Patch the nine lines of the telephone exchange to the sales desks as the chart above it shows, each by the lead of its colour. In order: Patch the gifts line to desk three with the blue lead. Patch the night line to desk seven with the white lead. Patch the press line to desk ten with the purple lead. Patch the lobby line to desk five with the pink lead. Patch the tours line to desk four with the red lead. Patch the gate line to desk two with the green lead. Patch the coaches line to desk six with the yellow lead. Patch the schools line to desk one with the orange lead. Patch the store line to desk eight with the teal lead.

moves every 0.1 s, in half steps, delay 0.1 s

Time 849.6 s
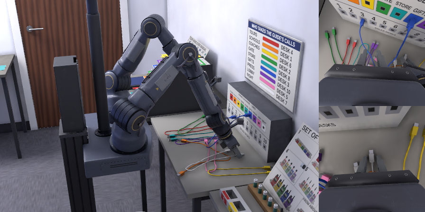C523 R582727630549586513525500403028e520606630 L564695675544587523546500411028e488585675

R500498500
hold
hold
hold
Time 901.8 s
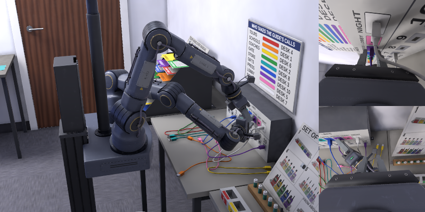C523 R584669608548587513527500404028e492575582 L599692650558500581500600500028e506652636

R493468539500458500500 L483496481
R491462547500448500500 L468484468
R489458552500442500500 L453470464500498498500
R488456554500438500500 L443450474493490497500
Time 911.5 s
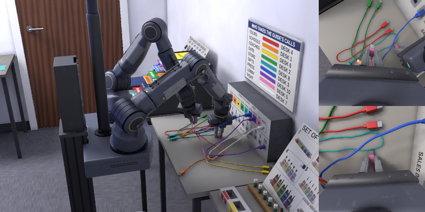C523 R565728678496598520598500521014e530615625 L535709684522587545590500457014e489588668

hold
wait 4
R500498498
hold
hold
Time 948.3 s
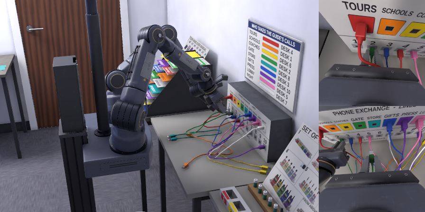C523 R570691672549587511522500402014e487589639 L584713712572567515522499402014e503607722

L498496499501500498514
hold
hold
hold
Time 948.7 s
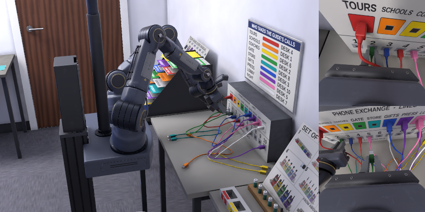C523 R570691672549587511522500402014e487589639 L584712712573567516522499402024e503607723

hold
hold
hold
R505496505 L491492496
R515494513 L480484494
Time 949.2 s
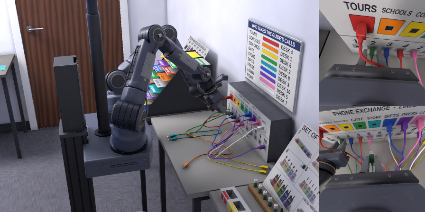C523 R570691672549587511522500402014e487589639 L584712712573566516522499402028e502607723

R529492528498502500500 L465468492
R544490539e522534532 L452454489
R551496542e530540532 L439442484
R549504536500502500500e536542524 L430436483
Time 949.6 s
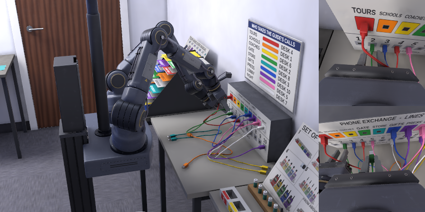C523 R577689679548587510521499402014e491595645 L576705711573566516522499402028e495598723

R540508521e534534515 L433440485
R527504510e524522507 L441446485
R513500501e513508501 L458462489
Re506504501 L473476492
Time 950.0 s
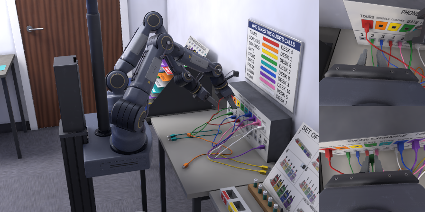C523 R585691683548587509520499402014e496600647 L563693708573566516522499402028e483588721

R500500498 L489490496
hold
L498498499
hold
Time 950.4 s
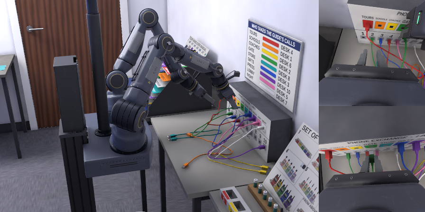C523 R585691683548587509520499402014e496600647 L560691707573566516522499402028e481587721

hold
R506498501500498498500 L500498498
R513500503
R517502502
R519502502501500498500
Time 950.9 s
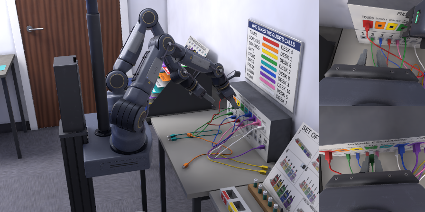C523 R587691684549587509521499402014e498602647 L560691707573566516522499402028e481587721

R519502502
R519498504
R522498505501500498500
R524498505501500496500
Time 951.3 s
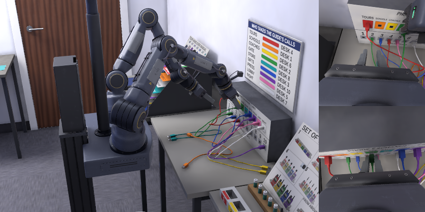C523 R590691684549587509521499402014e500604647 L560691707573566516522499402028e481587721

hold
hold
R513498503503498495500
hold
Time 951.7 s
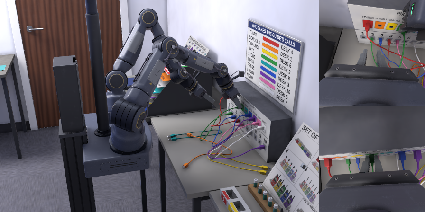C523 R592691684549587509521498402014e501604647 L560691707573566516522499402028e481587721

hold
R504498501
R498496499
hold
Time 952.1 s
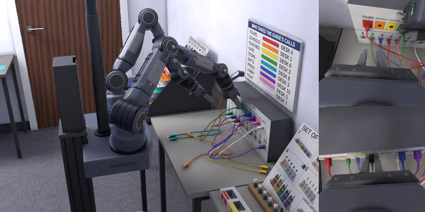C523 R592691684550586510521499402014e500604647 L560691707573566516522499402028e481587721

R498496499501500498514
hold
hold
hold
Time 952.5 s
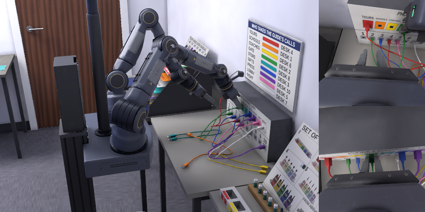C523 R592691684551586510521499402021e500603647 L560691707573566516522499402028e481587721

hold
hold
hold
hold
R491488496
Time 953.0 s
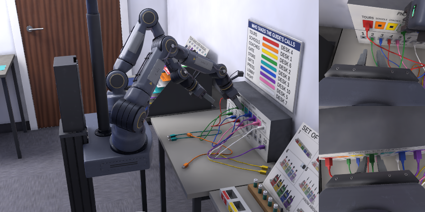C523 R591691684551585510521499402028e500603647 L560691707573566516522499402028e481587721

R484476493
R475460481500502500500
R468454460500506500500 L499498496
R471466429500512500500 L503496485500502500500
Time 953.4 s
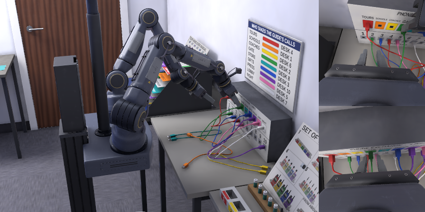C523 R587684680551585510519499402028e494597644 L560691707573566516522499402028e481587721

R478488405500516502500 L507496470499506502500
R485500393500518502500 L517496443499512506500e516496470
R485502391500520500500 L526494418500518508500e522494454
R484500389500520500500 L530490399500522508500e524494443
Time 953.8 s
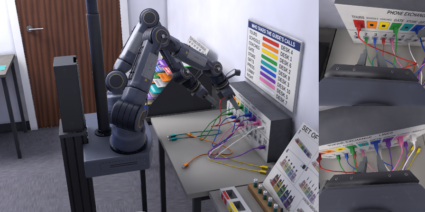C523 R583683659552586503507500400028e491589637 L564691697572569510514499401028e484586715

R482498389498520500500 L532490390498524511500e523494433
R482500389498520500500 L533490387498524511500e523496423
R483500391500520500500 L533490387500524510500
R484500389500520502500 L533490387502524510500e521504423
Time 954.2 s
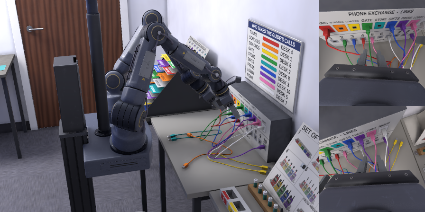C523 R580683636551586496493500400028e489584630 L571689674567575497497499400028e488585699

R484500389500520502500 L533490386502524510500e528516452
R483502391500518500500 L532492390500524510500
R483500393500518500500 L531494394500524510500
R483500393500520500500 L531494394502524510500
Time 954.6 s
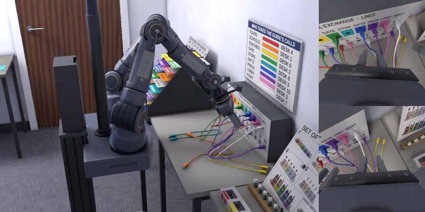C523 R577684613550586490479500402028e490580621 L579687650560579487480499402028e496590694

R483500391498520500500 L531494388502526510500
R481500393498520500500 L532494390502526510500
R481500393500520500500 L530494392504524509500
R484500403500518500500 L529496403504522507500
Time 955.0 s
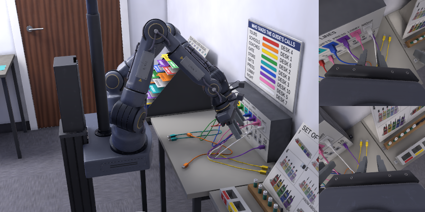C523 R573684590547586482465500406028e491577612 L586687627550584479463499407028e508602689

R486498413500516500500 L524496410503522505500
R487498437500512500500 L518498434503516505500
R491498463 L509496459500510502500
R494498483498502500500 L504496483500504500500
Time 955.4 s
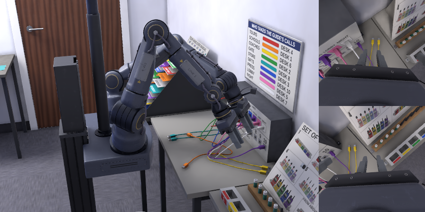C523 R571684576546586479457501410028e492576605 L590686612544587475452500412028e513612681

R497498497
L499498502
hold
hold
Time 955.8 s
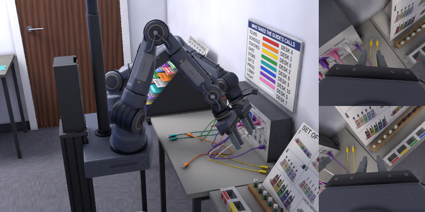C523 R571684575545586478457500410028e493576605 L591686611544586476451500413028e514612680

hold
R499498502 L499498502
R497498505 L499496504
R497498505
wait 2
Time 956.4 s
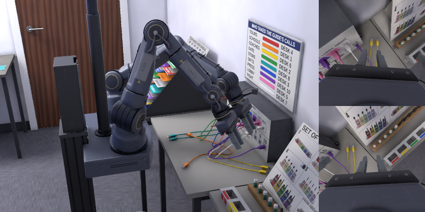C523 R571684576545586478457500410028e493576606 L591686611544586475451500413028e514612681

L503504495501494504500
L510512489504490509500
L520532481507484513500
L528556477507482513500
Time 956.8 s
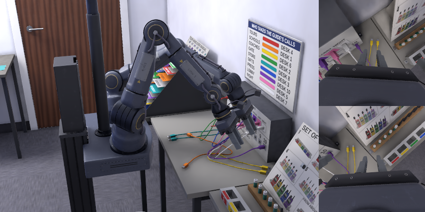C523 R571684576545586478457500410028e493576606 L593689609540589481458500409028e515618674

L528582479504488509500
L527594485
L528602489
L527600492
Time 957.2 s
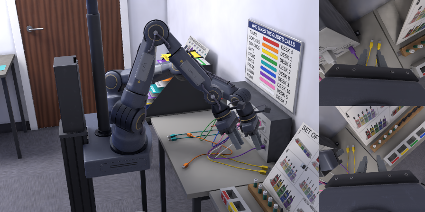C523 R571684576545586478457500410028e493576606 L600708605537592485463499407028e519636663

L524594490
L521578491
L515556492
L508534498
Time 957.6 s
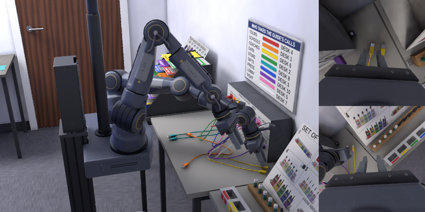C523 R571684576545586478457500410028e493576606 L605726603537592485462499407028e516659652

L500514502
hold
hold
L499498502500500498472
hold
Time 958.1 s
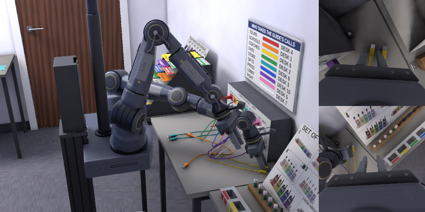C523 R571684576545586478457500410028e493576606 L605728603537591484462500407028e515663650

L497496503
hold
hold
hold
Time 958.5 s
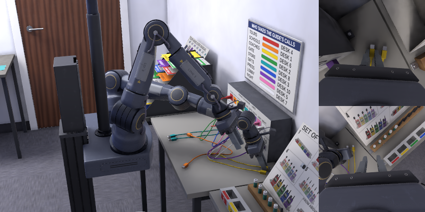C523 R571684576545586478457500410028e493576606 L605728603538591484462500407014e515662651

hold
hold
L494486501
L486472501500500500500
L477450505
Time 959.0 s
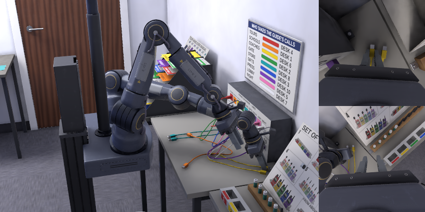C523 R571684576545586478457500410028e493576606 L605726603538591485463500407014e517656654

L464432506e517402554
L457412508
L448404508
L444410517500502502500
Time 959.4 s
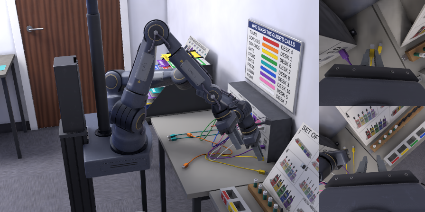C523 R571684576545586478457500410028e493576606 L598711604538591484463500407014e519633665

L438416527
L431424541
R499498502 L427434548
R504500509 L425442559e463418568
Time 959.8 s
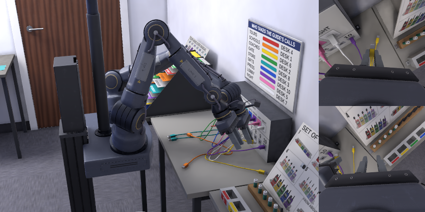C523 R571684576545586478457500410028e493576606 L585694611538591484462500408014e513611677

R511504520 L432452567e463432570
R525512537 L445468583500498502500e463444572
R539518553 L459486596500496502500e465456572
R550522566 L469500604500494502500e467468571
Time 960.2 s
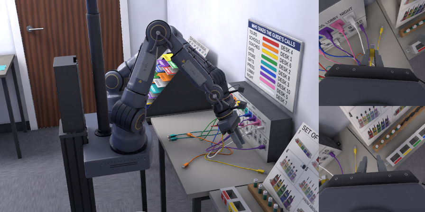C523 R575686581545586478457500410028e497580612 L572686626538591484463500407014e504598692

R556526571 L473504605500494502500e467474569
R553524568 L473504605500494500500e465478568
R545520561 L475504604500494500500
R531514544 L475504596
